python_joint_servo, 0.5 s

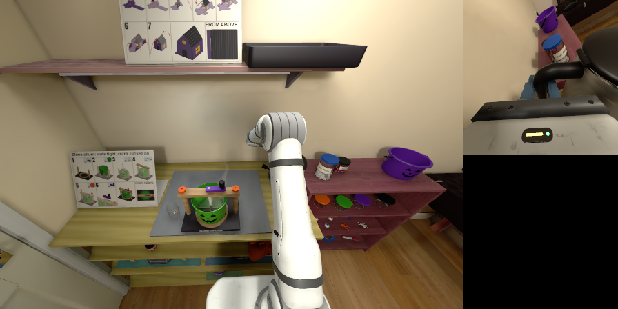R joints -1 41 89 -80 68 -25, 703 -196 239, 19 -91 -37, -89 0 -46, 23. Torso joints 544. Base. Camera 12 145 728, 79 -3 -61, -4 -100 0
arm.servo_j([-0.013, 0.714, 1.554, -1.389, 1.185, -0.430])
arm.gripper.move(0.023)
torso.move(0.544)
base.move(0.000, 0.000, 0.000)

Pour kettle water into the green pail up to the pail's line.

arm.servo_j([-0.012, 0.838, 1.415, -1.311, 1.222, -0.604])
arm.gripper.move(0.010)
